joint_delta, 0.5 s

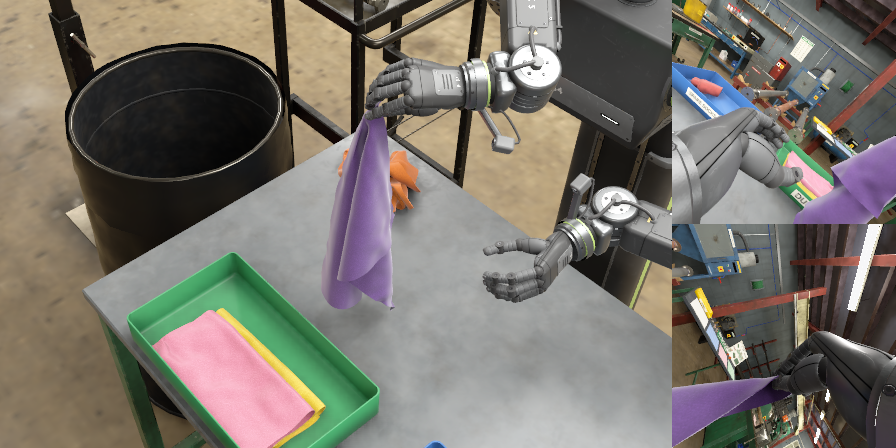R joints 150 -16 -139 81 78 -81 81, 595 -25 1281, 46 -71 -53, 75 0 66, 0, tips 11 34 105, 18 43 106, 3 40 106, -11 38 103, -23 40 92. L joints 57 63 -77 139 -14 -64 170, 508 134 1051, 66 -73 -18, -74 -67 0, 37, tips 13 -15 104, 17 -64 105, 3 -64 105, -11 -64 102, -23 -65 92. Torso joints 709. Base. Camera 1194 598 1975, -45 -53 -72, -75 66 -1

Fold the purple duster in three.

Rt503520492i499488495m501493496r500500500l500501500 L500500500500500500500499t500500500i500500500m500500500r500500501l499500501
